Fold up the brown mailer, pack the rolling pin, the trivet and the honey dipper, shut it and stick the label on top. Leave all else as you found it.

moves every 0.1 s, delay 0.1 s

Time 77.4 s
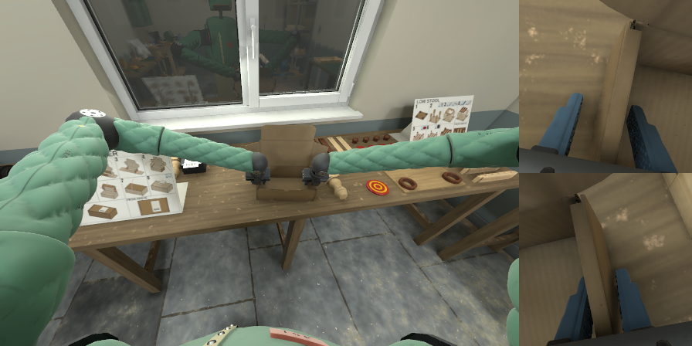C543 R564660402500592540600501498032e661550325 L500660404502592540600499497044e386559355 E500543

hold
hold
hold
L498501500500500500500
R500500500
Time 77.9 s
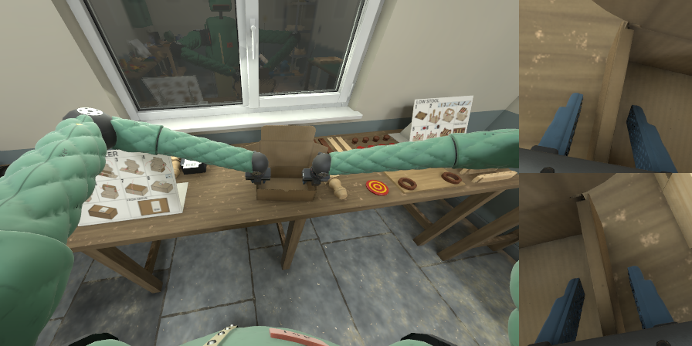C543 R564658402501590543600500498044e662549324 L500657403501591543600500497044e385558355 E500543

L499500499
hold
hold
R499484492 L499484492
R499469485e505486494 L499469485e495485499
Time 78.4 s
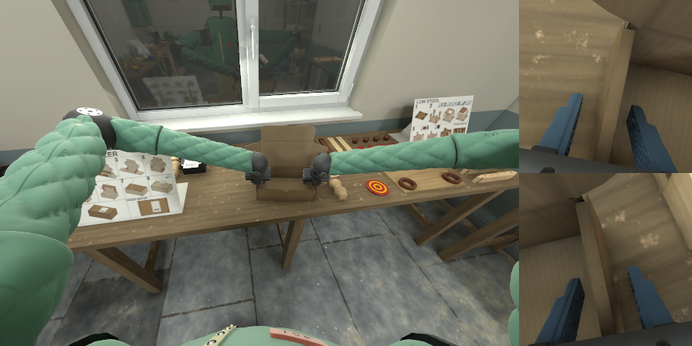C543 R564657401501590543600500497044e662549324 L499657402501591542600500497044e385558355 E500543

R498461481e507482491 L499461481e496480497
R500462480499498499500e508485489 L496462481e492481498
R512461478497487497500e517481476 L484461480499503501500e482479491
R527459476495476495500e526477461 L471459478498507502500e468475482
R542469477495471494500e531485451 L457469478497508502500e456480473
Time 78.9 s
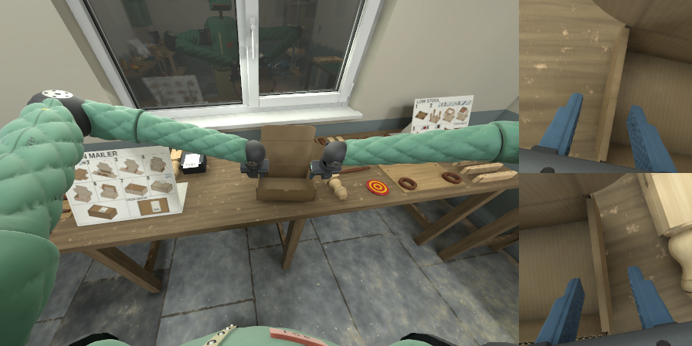C543 R568636391498591540599497511044e670539314 L495636392502591542600501494044e378546351 E500543

R551481480495470493514 L446481480497508502500e450486467
R555489491494470493500 L442488480498507502500e447492462
R553493504494471493500 L444492479498507502500e452496461
R550498520494471493500e506508489 L445495477497507502500e453498458
R546502533495472493500e498511506 L445497475497507502500e454499455
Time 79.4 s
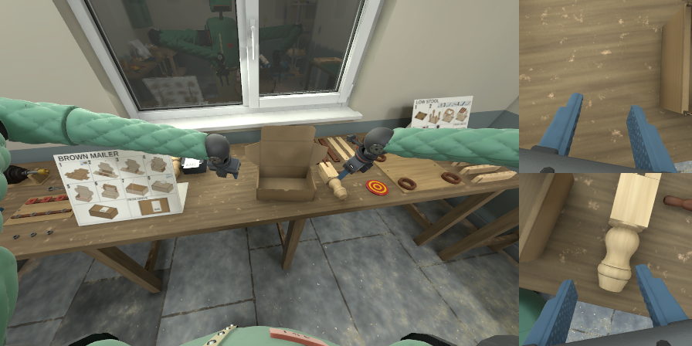C543 R595628388490596528578490562058e685536288 L467627382505592538598504480044e351538333 E500543

R546505541495471493500 L442497473498508502500e453501447
R544504542495471493500 L443497471498508502500e456503444
R545503542495471493500 L442497469498507502500e459506440
R544503540495472493500 L444497470498507502500e461508437
R545504542495471493500 L443497470497508502500e465511433
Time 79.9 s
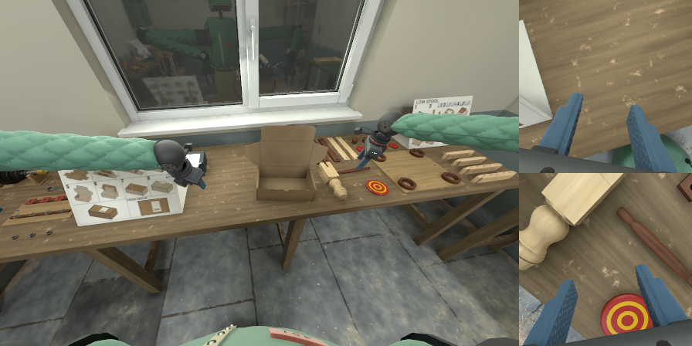C543 R621631410491599512533492594058e683538294 L437626366507594534594506466044e325539301 E500543

R544504543496471493500 L444498471497508502500e470514432
R544505543496471493500 L444498473498507502500e475518430
R543504542496472493500 L442498474498507502500e481519430
R529502528497481495500 L440498478498507502500
R511499510499492497500 L440498481498508502500
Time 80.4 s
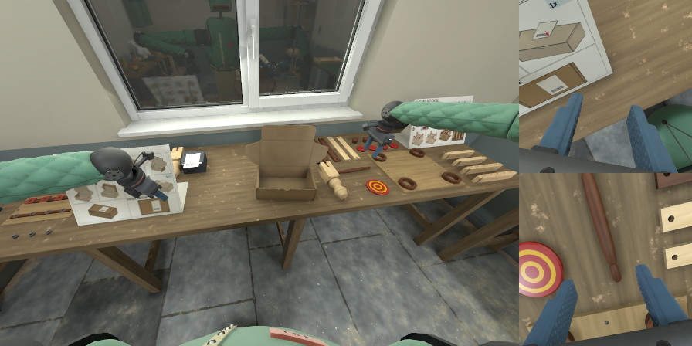C543 R645633433498600500480500598058e672539312 L406625352508595529587507452044e309548258 E500543

R502500499 L441499482498508502500
L439498483498507503500
L439499486498507503500e502519455
L439500487497508502500
L440500487497508502500
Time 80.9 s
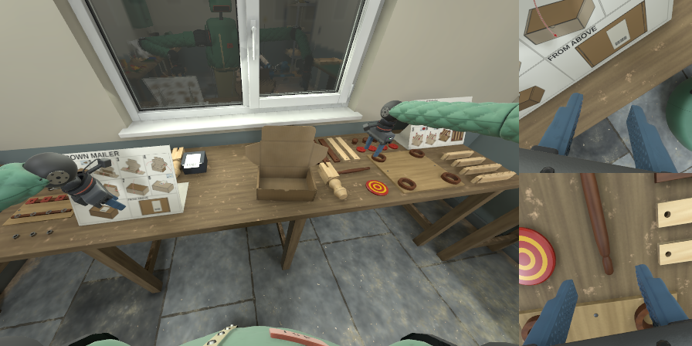C543 R646633435500600500477500597058e670539316 L373625344509597524579508439044e307560223 E500543

L439500486498507503500e505510469
L439499486498507503500e505510474
L440498485498508502500e505508480
L441498486498508502500e504506484
L441499486498507503500e503503489
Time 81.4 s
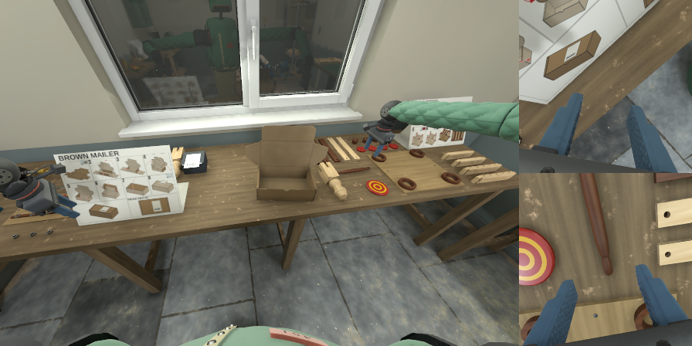C543 R646633435500600499477501597058e670539316 L340625336509598518569507428044e311568202 E500543

L440498487498507503500e502500492
L441498487498507502500e501500496
L441498486498508502500e500498500
L442499486498508503500e499497502
L439498485498507503500e499498503
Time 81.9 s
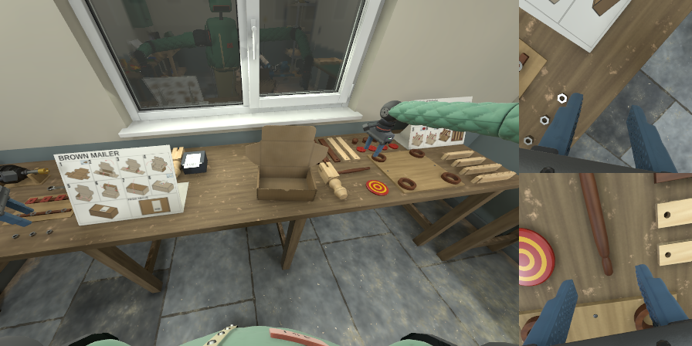C543 R646633435500600499477501597058e670539316 L307625328508599513557506418044e313570195 E500543

L441498486498507503500e498498506
L440498487498508503500e496494511
L441499489498508503500e495493515
L439501491498507503500e494492519
L439503494498507503500e492491527
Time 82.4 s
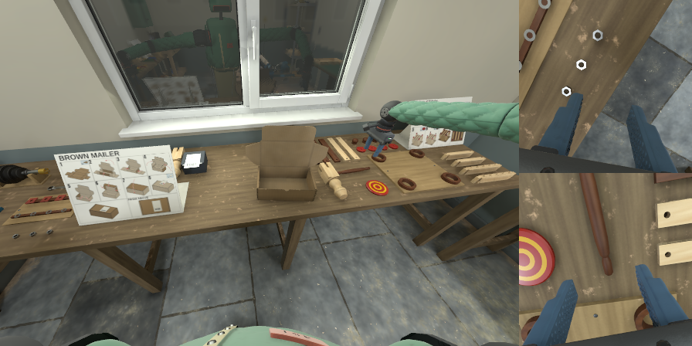C543 R646634435500600499477501597058e670540316 L274626321506599509545505411044e313569196 E500543

L439505497498508503500e491490533
L440505499498508503500e491488537
L440505500498507503500
L439506501498507503500
L439506501498508503500
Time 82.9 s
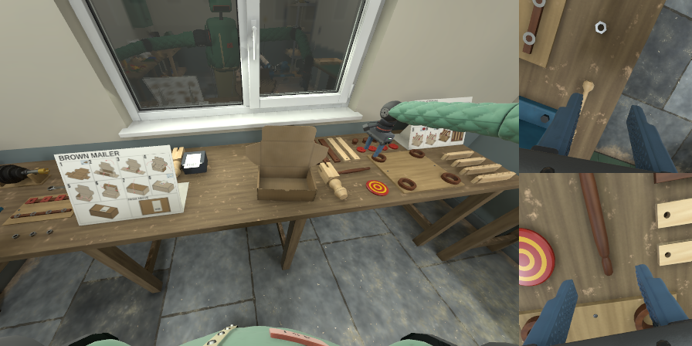C543 R646634435500600499477501597058e670540316 L240630320505600504531503405044e309564211 E500543

L439506501498508503500
L445505501498507504500
L453503501498506504500
L459502500499505503500
L476499501
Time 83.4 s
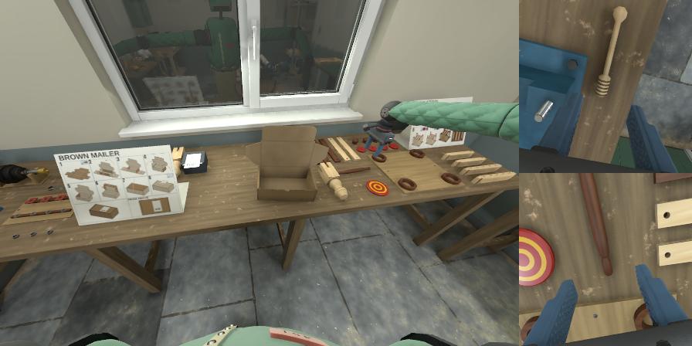C543 R646634434500600499477501597058e671539316 L210634320502600500518500402044e307555240 E500543

hold
hold
hold
hold
hold
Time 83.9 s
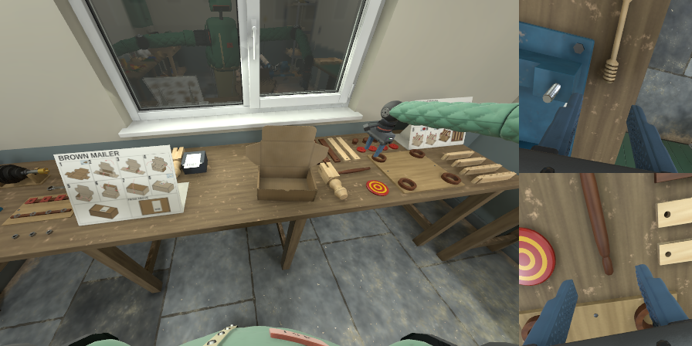C543 R646633434500600500477500597058e671539315 L205634320501600501517500401044e308554250 E500543

R502500500
R503500500 L502498499
hold
hold
hold
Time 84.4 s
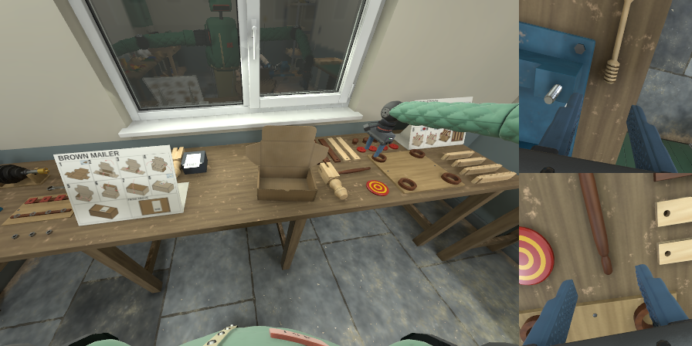C543 R647634434500600499477501597058e671540315 L205634320500600500517500401044e308554250 E500543

hold
R488515495501500500490 L515513499500500500489
R476530492 L527528499
R472536490500501500500 L530533498499499500500
R473536491e489512514 L529534500
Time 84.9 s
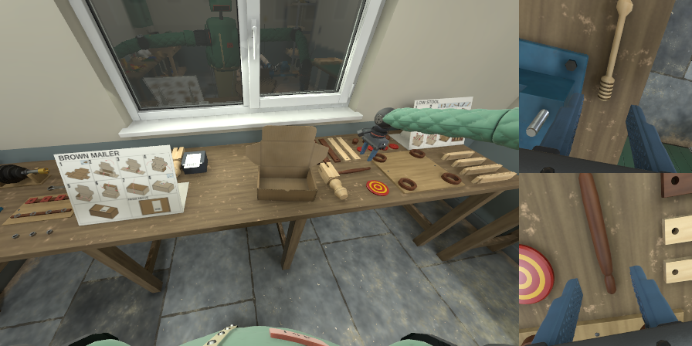C543 R640642432500600500477500597048e670542316 L212642320500600500517500401034e307555244 E500543

R482540494e488514515 L520537500
R492541497e488517515 L510538499
R497535498e489517514 L505531499
R500524499 L503521499
R501511498 L502509498
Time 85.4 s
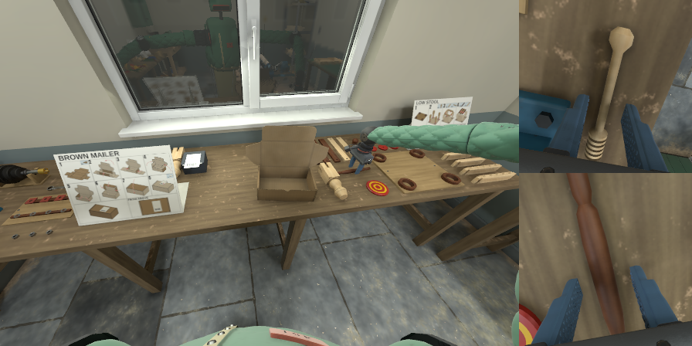C543 R633663430500600500478500598048e667549321 L219662320500600499518499402033e308557244 E500543

hold
hold
R501498499501500501460 L501497499500500501467
R501499499500500501460
R501500499500500500460
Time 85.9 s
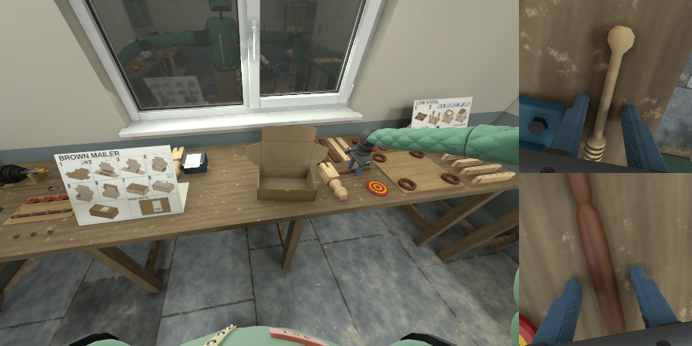C543 R633664430499600500478499598042e667551322 L219664321500600499518499402033e308557246 E500543

R501500500500500500469
R501499499
hold
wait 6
L503496498
R501498498 L504496498
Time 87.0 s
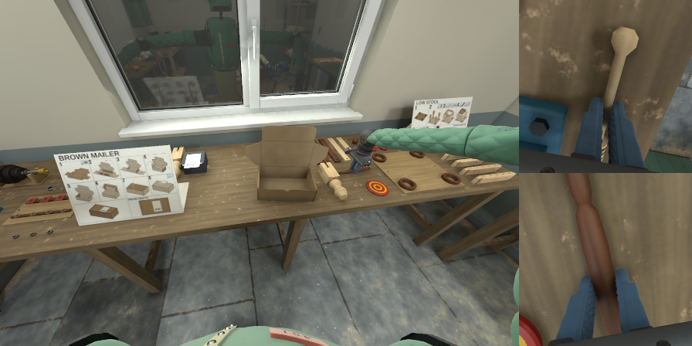C543 R633664430500600500478500598020e666551322 L219664320500600499518499402008e308557246 E500543

hold
R501499499
hold
hold
R501482499 L505482499
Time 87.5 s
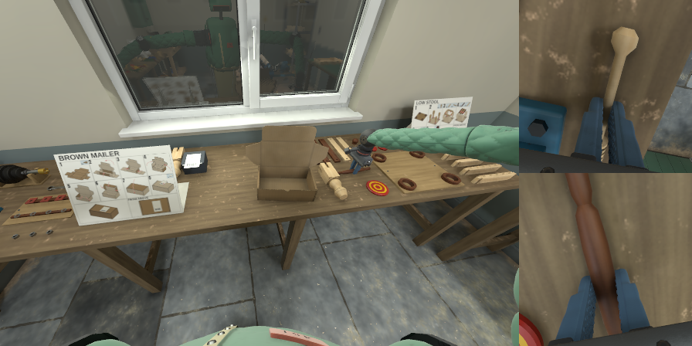C543 R633664430500600500478500598020e667551322 L220664320500600499518499402008e308557244 E500543

R501456499 L512458499501500500500
R501438498499501500500e502473495 L527449497
R501435496498503500500e499472498 L544458495501501499500e500499456
R493441490497504500500e500477497 L554467497e502499460
R480451481497504500500e502480494 L558470499500502499500
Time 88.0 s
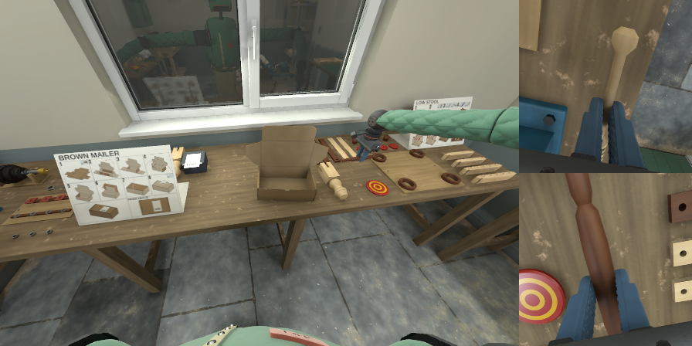C543 R633638429500600499481501598020e670541317 L233644320499600501517501401008e307557224 E500543

R468469471497503499500e502484494 L557471500
R459485462497503500500e503490494 L558470499501502499500
R455496457497503500500e502495496 L558472499
R455499456497503500500e500497499 L559475500501502499500
R454500455497503500500e498497502 L562479503
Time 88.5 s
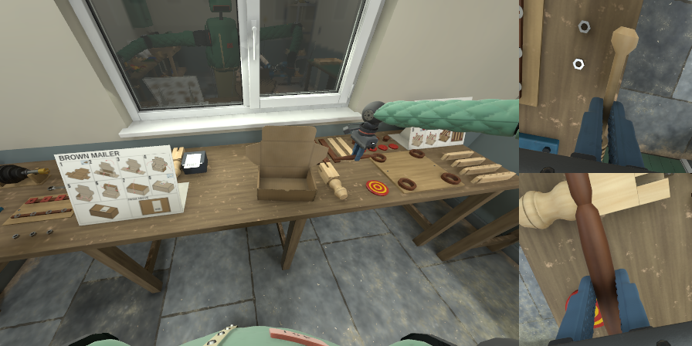C543 R612627411501600495487505599020e674533311 L264629320499600502514502401008e310557203 E500543

R455500456497503501500e498496502 L562485506500501499500
R453500456497503501500 L565491511500502499500
R454500458497503500500 L563497512
R450501462497503500500e488497517 L564499513501502499500e496499510
R447503470497503501500e480495526 L562499512501502499500e497501513
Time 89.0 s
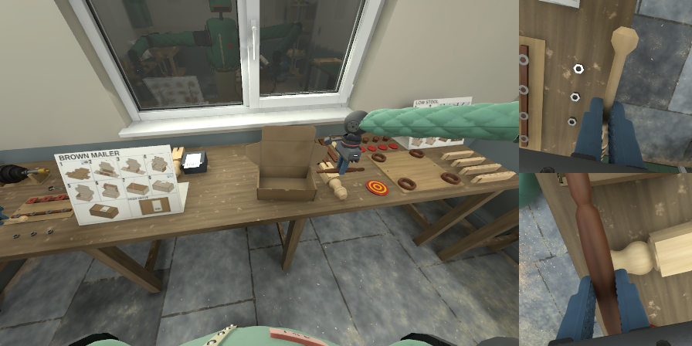C543 R587627388501600490493510599020e674531310 L297624326499600503512503401008e311557198 E500543

R442505480497503501500e471496536 L564499513501502499500e496499517
R439507492498503500500e463498544 L565499513e495497522
R440509501498503500500e457501547 L562499513501501499500e495498525
R440509506498503500500e453503547 L562499513501502499500e494497528
R441509509498503501500e451506545 L563499512e493497534
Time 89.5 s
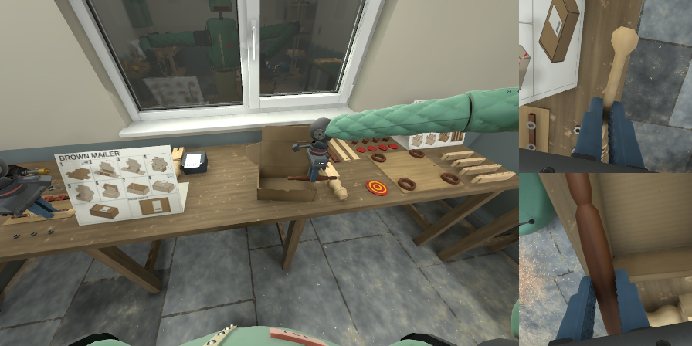C543 R555631382500599485498515599020e658529328 L330624333499600505509505400008e310557205 E500543

R440509509498503501500e448507543 L564498511501502499500e495496538
R457506506499503501500e461506530 L562498511e495496541
R481502501 L563499511501502500500
L564498512
L564497512501502500500
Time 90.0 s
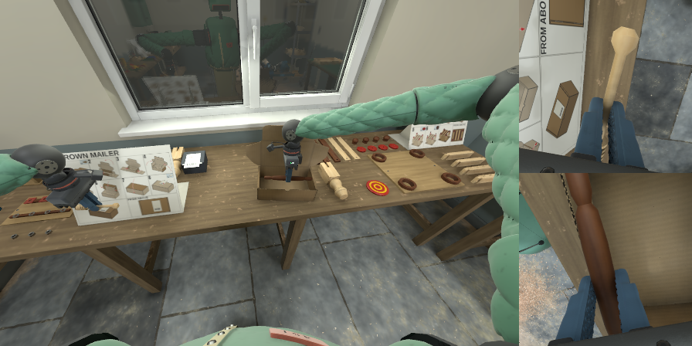C543 R533635385499599483503517598020e639530344 L365625340499600506505506400008e308555222 E500543

L562498512
L561499513501501499500
L560499515501502499500e507495566
L560499516e511494571
L560498520501502500500e517494573
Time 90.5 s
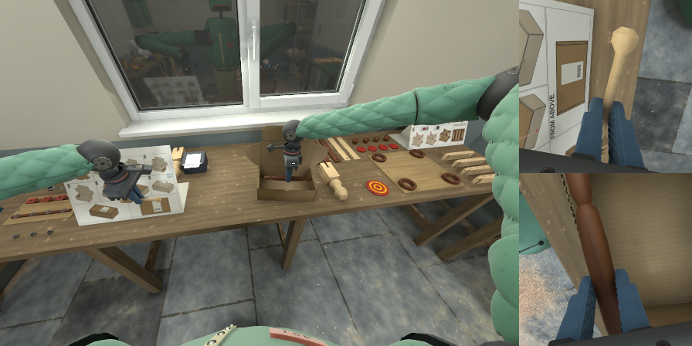C543 R533636385499599483502517598020e639531344 L397625348500600507503507400008e308553252 E500543

L558498525e522496576
R501498499 L555498531501502500500e528495576
L552499536e532495574
L548498538501501499500
L549498539501502499500
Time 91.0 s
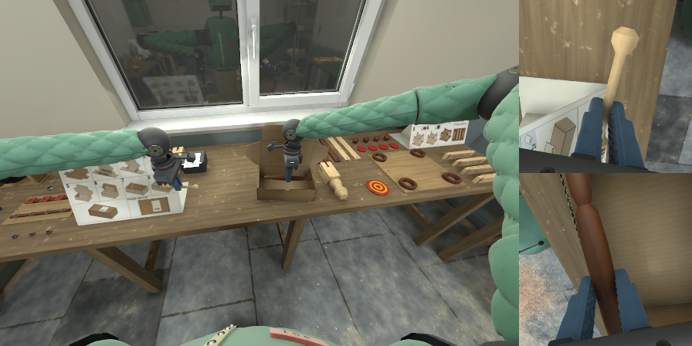C543 R533635385499599483502517598020e638530343 L427624365499600508500508400008e320549290 E500543

L548498539502502500500
L548498539e541500557
L536499528501501500500e533500542
L516499511e514500518
hold
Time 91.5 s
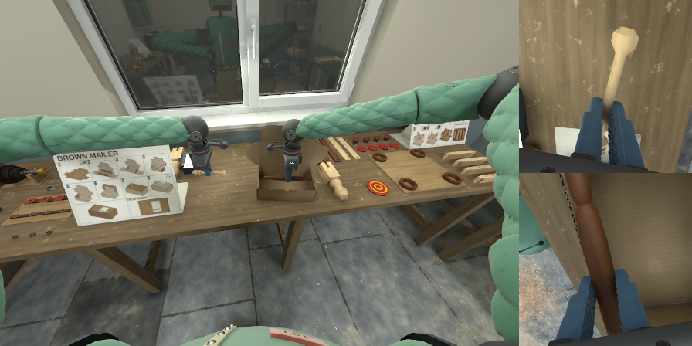C543 R532635384499599483502517598020e638530343 L449625383500600509497509400008e338548319 E500543

hold
hold
hold
hold
R501499501 L500500500
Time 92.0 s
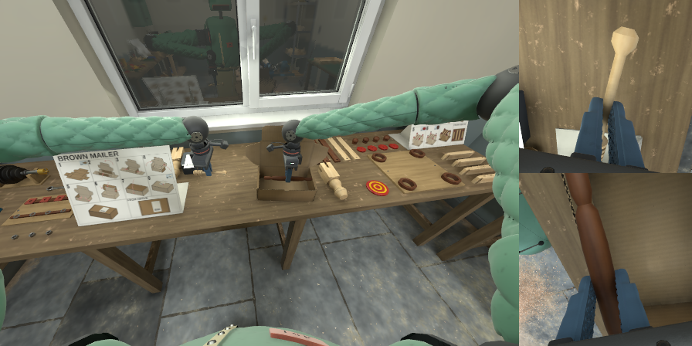C543 R533635385499599483503517599020e638530343 L449625383500600510497510401008e339548319 E500543

L500500500
hold
hold
R501520505
R501542510500500499500
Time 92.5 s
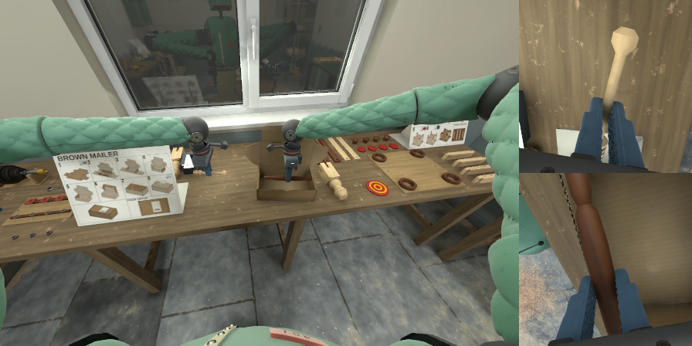C543 R532636385499599483502517599020e638530343 L448626383500600510497510401008e339548319 E500543

R501553506e483532515
R500550500e486530512
R501535496e490522508
R501518495
R501510495
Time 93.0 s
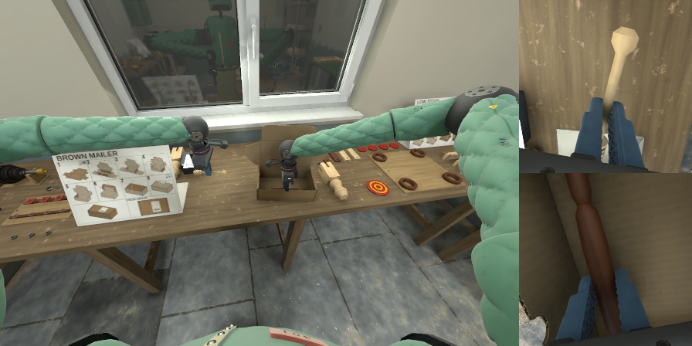C543 R533659387500598483503517598020e633542348 L448625383500600510497510401008e339548319 E500543

R501509496500500500512
R501506498
hold
R501500500
hold
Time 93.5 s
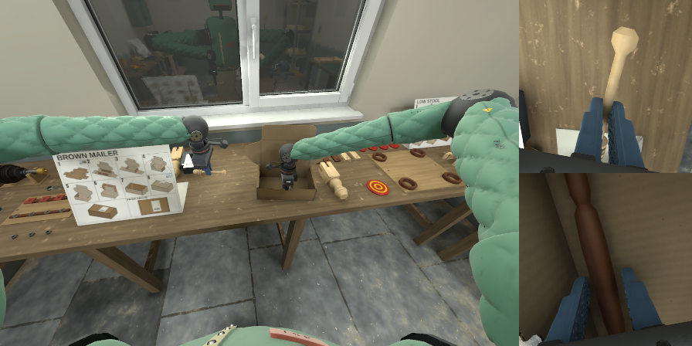C543 R533662386500598483503517598032e632544349 L448625384500600510497510401008e339548319 E500543

hold
R500495500
R501474504
R502451507e504478496
R505440507e505472494
R511442503e510474490
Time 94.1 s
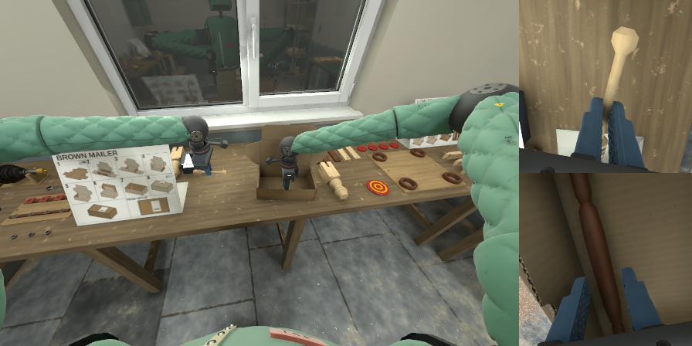C543 R533652388500599483503517598032e634539347 L448625383500600510497510401008e339548319 E500543

R528451497500503500500e523481481
R544463491500507500540e535487472
R555476489501514499540e541493466
R559486490502521498540e540497464
R560490490502524498540e537500463
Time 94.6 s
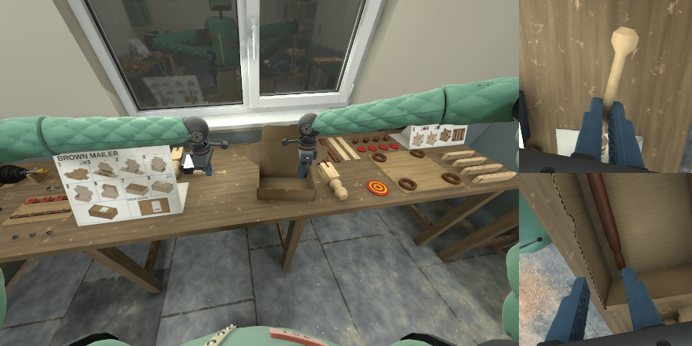C543 R550630387498599484514516598043e651528333 L449625383500600510497510401008e339548319 E500543

R559490491501524498540e535502462
R560493493501524497527e534505461
R560496494502524497500e533517461
R561500496502524497500e532523460
R561503498502524497500e526521464
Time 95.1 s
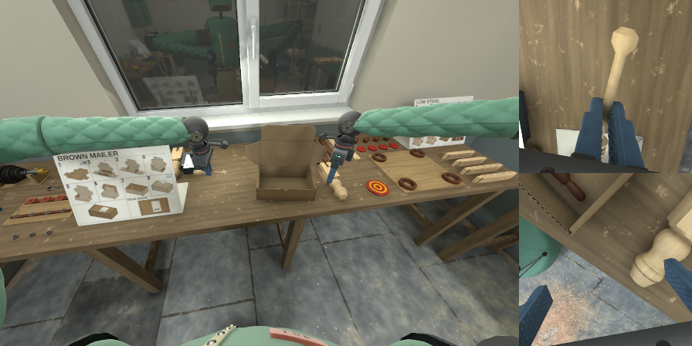C543 R582626383496599489556511582110e673530308 L448625384500600510497510401008e338548320 E500543

R560505500502524497500e520514468
R560505501502524498500e516510471
R560506501502524498500e515510471 L498499499
R559505500502524497500e514516472
R558505500502524497500e511518476
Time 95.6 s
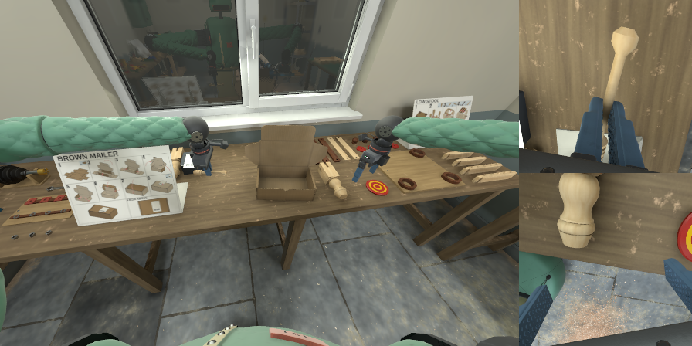C543 R616629384496600494587506548110e686538286 L448625384500600510497510401008e338548320 E500543

R561506500502524497500
R559506501503523497500
R555505501503522497500
R533502500502514498500
hold
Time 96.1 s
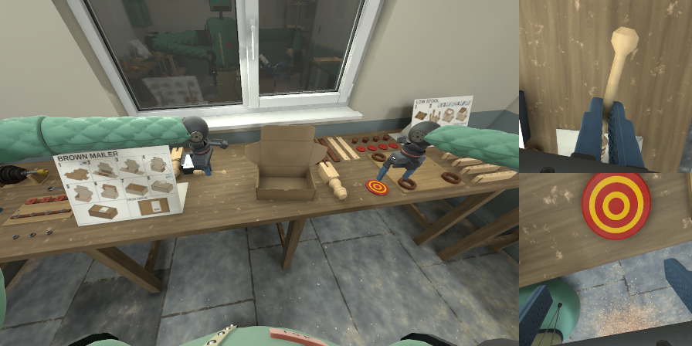C543 R648633385499600500600501506110e692546270 L448625384500600510497510401008e338548320 E500543

hold
hold
R499498499
hold
R499497498
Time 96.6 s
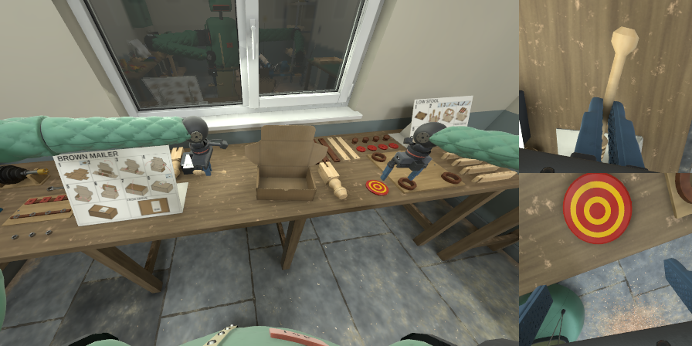C543 R651634385500600500600500501110e693546269 L448625384500600510497510401008e338548320 E500543

hold
R498497498
hold
hold
hold
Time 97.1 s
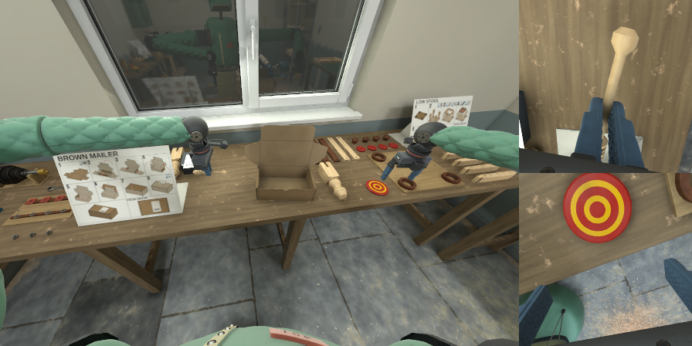C543 R650633385500600500600500501110e693546269 L448625384500600510497510401008e338548320 E500543

R499514512
R499530525e487495541
R499536530499500500500
R499536529
R499540518
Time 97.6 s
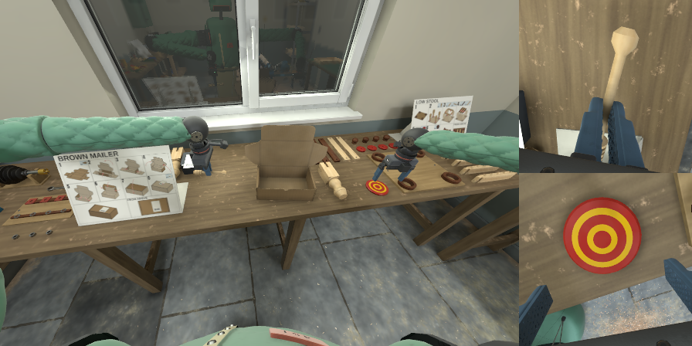C543 R651646395500600499600500501110e689545281 L448625384500600510497510401008e338548320 E500543

R499541508
R500532501e491510520
R499521499e492506517
R499509499
R498502499
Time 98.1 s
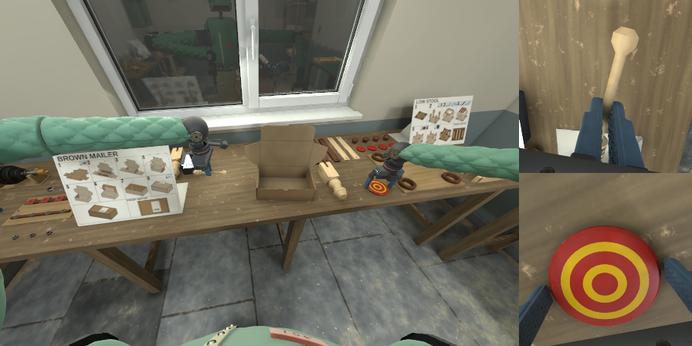C543 R650664399500600499600500501110e685550291 L448625384500600510497510401008e338548320 E500543

R499498499
R499498499500500500460
R500498499500500500460
R499497499501500500460
R499497499501500500460
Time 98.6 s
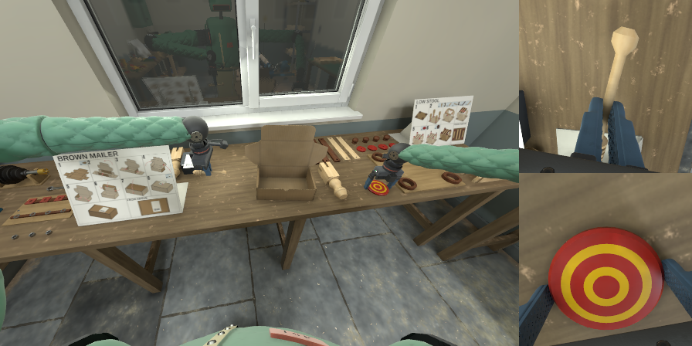C543 R651665399500600499600500501103e684550291 L448625384500600510497510401008e338548320 E500543

R499498499500500500490
R499498499500500500490
R499498499500500500490
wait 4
R499471499
R499444499e503487493
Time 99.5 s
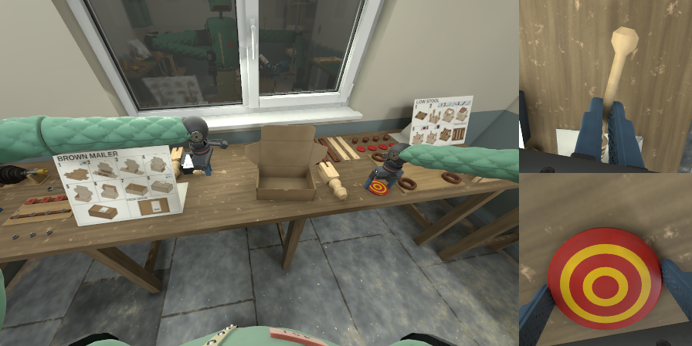C543 R650665399500600500600500501102e685550291 L448625384500600510497510401008e338548320 E500543

R499433498e503483492
R495435498e501485496
R481444497e498488503
R464455495499501499500e495488510
R449474493e492489517
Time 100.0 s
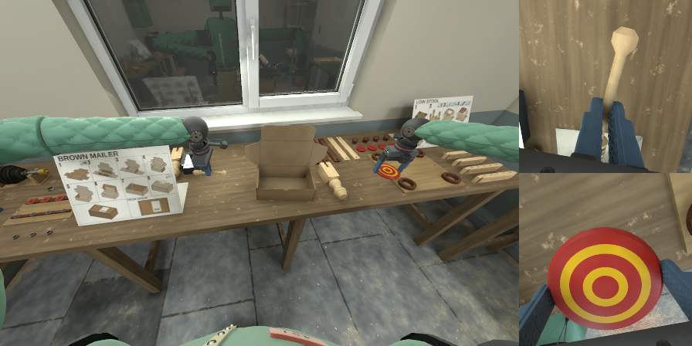C543 R647634399499600500600501501102e688543283 L448625384500600510497510401008e338548320 E500543

R441490492500501500500e489493524
R436497491e487494528
R437498491e485494531
R437498491e483494533
R436498490e480493536
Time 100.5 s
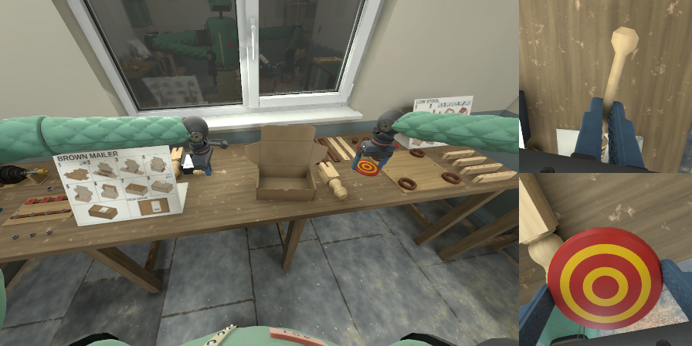C543 R616627395501600500600499500102e683538292 L448625384500600510497510401008e338548320 E500543

R435498491e477494539
R436498493500501501500e474495541
R436501495e470496544
R437503497e465496547
R438505501500500500500e462499548
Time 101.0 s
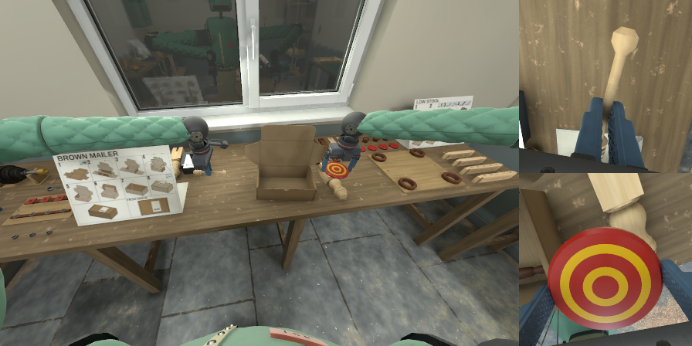C543 R582628391500600500600500499102e672534311 L448625384500600510497510401008e338548320 E500543

R437506505e458502549
R437508507e455503548
R439509508500501501500e452506546
R437509509e448505545
R443509508
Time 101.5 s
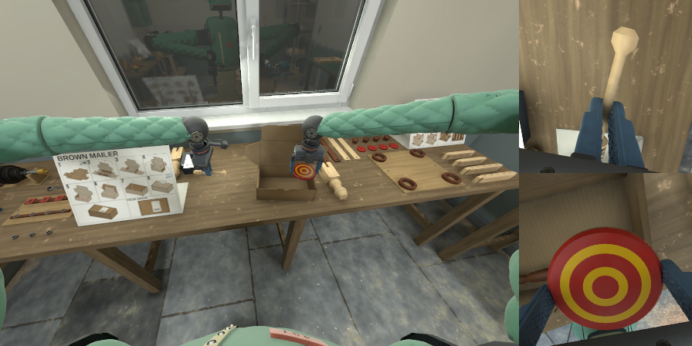C543 R548632394500600499600500498102e651534334 L448625384500600510497510401008e338548319 E500543

R465504505501500500500
R489500501
hold
hold
hold
